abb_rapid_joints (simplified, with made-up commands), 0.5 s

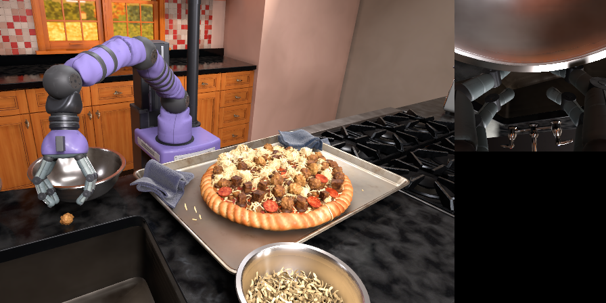R joints 47 47 -7 53 19 60 -125, 553 -526 67, 37 -16 -91, 39 92 0, 42, tips 18 -29 147, 18 29 146, -18 28 146, -18 -29 146. Torso joints 505. Camera 1247 -636 488, -72 56 -42, 59 81 7
MoveAbsJ [47.5,47.5,-7.1,52.8,19.0,59.7,-125.1], v10, fine, tool0;
g_MoveTo 42.0;
Set_thumb [18.4,-28.9,146.8];
Set_index [18.4,29.0,146.4];
Set_middle [-18.4,28.3,146.4];
Set_ring [-18.4,-28.8,146.4];
Set_torso [504.6];

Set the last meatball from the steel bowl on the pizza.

MoveAbsJ [47.3,49.2,-7.2,49.6,18.8,60.9,-124.3], v30, fine, tool0;
g_MoveTo 41.3;
Set_thumb [18.4,-28.4,146.8];
Set_index [18.4,28.3,146.5];
Set_middle [-18.4,28.6,146.4];
Set_ring [-18.4,-28.5,146.2];
